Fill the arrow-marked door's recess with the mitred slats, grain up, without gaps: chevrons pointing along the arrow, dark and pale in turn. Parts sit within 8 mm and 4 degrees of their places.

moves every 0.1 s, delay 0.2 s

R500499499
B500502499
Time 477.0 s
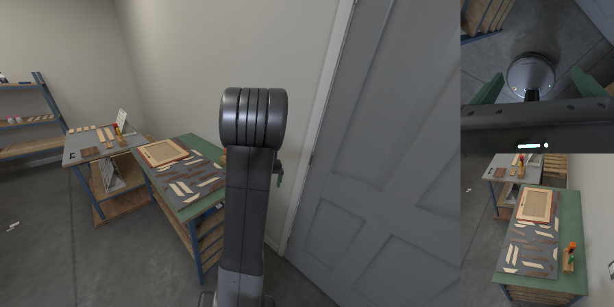C528 R539619391500600500600500491110e507519315

B500508495
B501516489
B501524484
B501532480
B502539475
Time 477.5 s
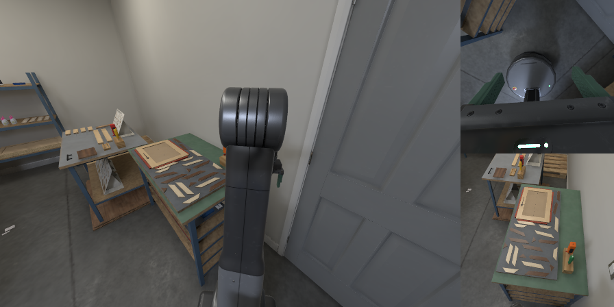C528 R539619391500600500600500491110e508519314

B503545470
B503551466
R499500500 B504557463
B504561460
B505565457
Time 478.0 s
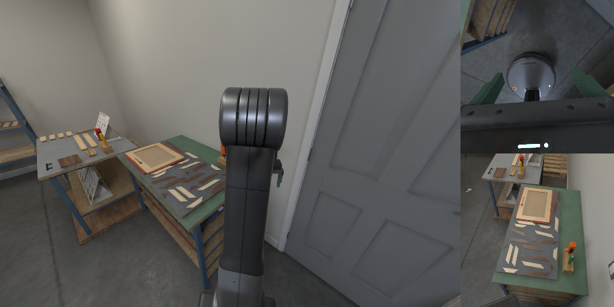C528 R539619391500600500600500491110e509519315

B505568455
B505570454
B505572453
B505572453
B505571453
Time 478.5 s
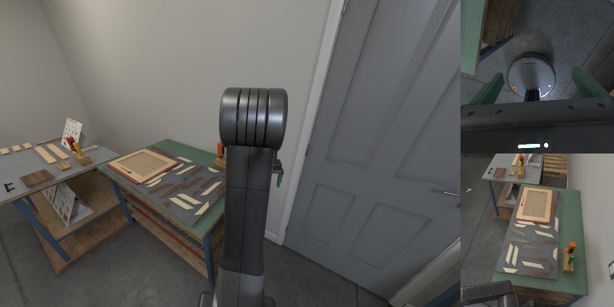C528 R539619391500600500600500491110e510519315

B505570454
B505568456
B505564458
B505560460
B504555463
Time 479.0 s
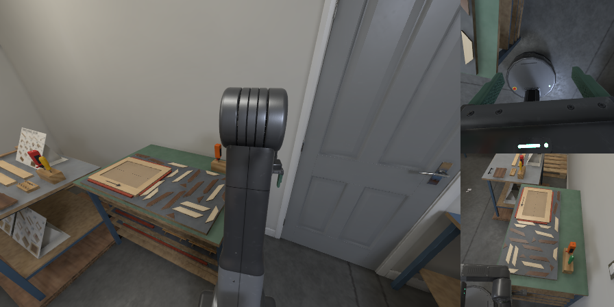C528 R539619391500600500600500491110e510519314

B503549467
B502543472
B502537476
B501530481
B501522486
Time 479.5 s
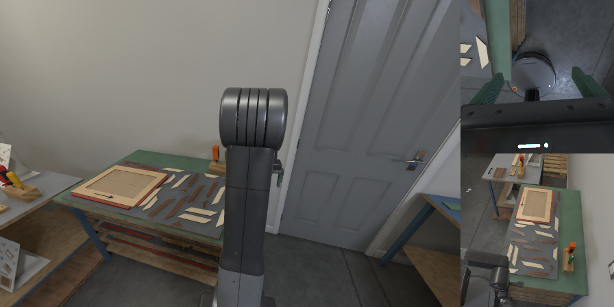C528 R539619391500600500600500491110e509519315

B501514491
hold
B500504498
B501510498
B502520497
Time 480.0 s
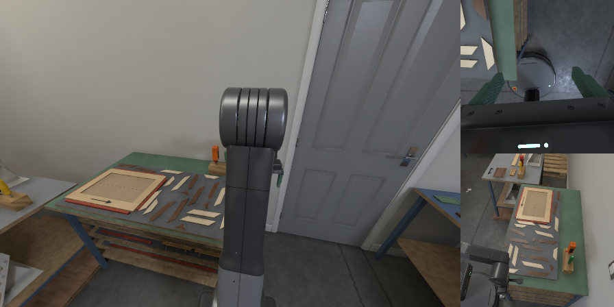C528 R539619391500600500600500491110e507519315

B503529496
B504536494
B505543492
B506549491
B507555491
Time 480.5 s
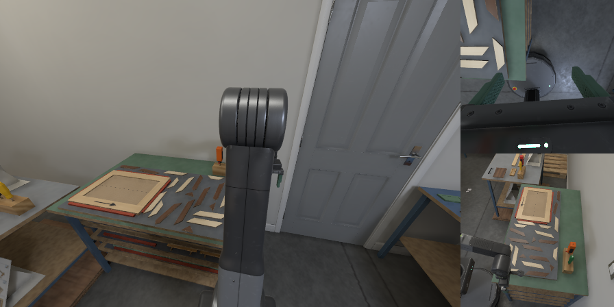C528 R539619391500600500600500491110e509519314

B508560490
B508565489
B508568489
B508570488
B509570488
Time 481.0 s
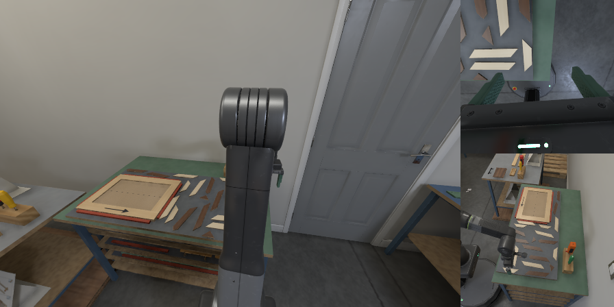C528 R539619391500600500600500491110e511519314

B509570488
B509569488
B508568488
B507564489
B507560490
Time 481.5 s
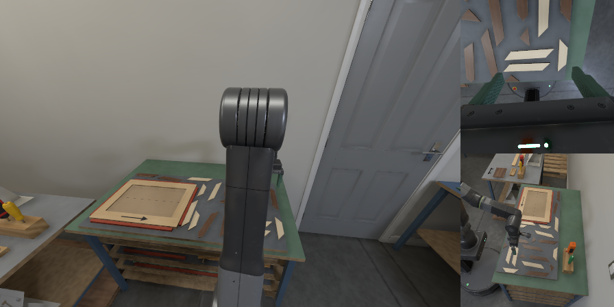C528 R539619391500600500600500491110e511519314

B507555491
B506549492
B505542493
B504535494
B503528495
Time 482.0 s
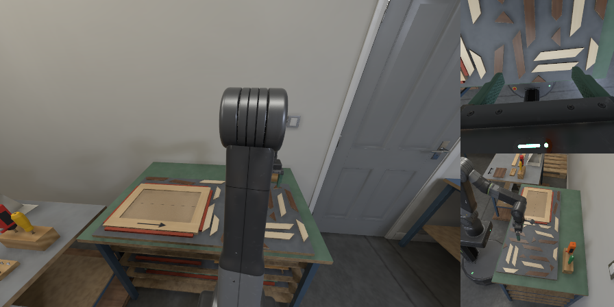C528 R539619391500600500600500491110e509519314

B502519497
B501510498
hold
hold
hold
